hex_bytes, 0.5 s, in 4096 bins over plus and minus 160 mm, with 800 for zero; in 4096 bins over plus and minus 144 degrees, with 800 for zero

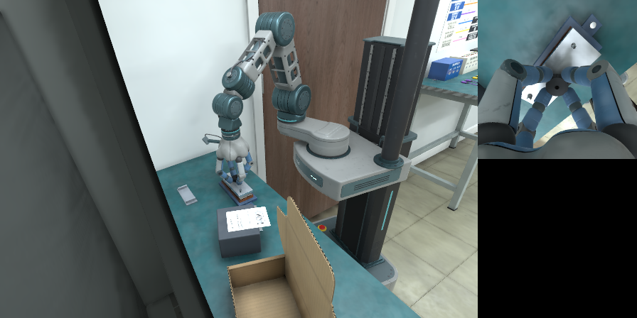R -58 540 759, 0 100 0, 92 0 39, 26, tips 0 -22 157, 21 0 157, 0 23 157, -24 0 157. Base. Camera 1405, -5 52 85, 100 9 0

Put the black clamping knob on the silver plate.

8037FA8007FE7FEB54EDA800800800800800800800800800800800800800800800
